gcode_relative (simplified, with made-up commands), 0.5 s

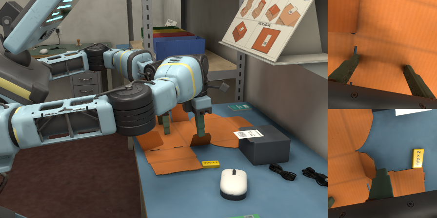R 655 -119 70, 9 -5 -99, -5 -100 5, 0. L 598 100 16, 9 -1 -100, -6 -100 0, 89. Base. Camera 291 -1000 474, 26 91 -32, 96 -28 -3

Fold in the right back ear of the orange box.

T1 G91 G1 X3.8 Y56.3 Z-4.6
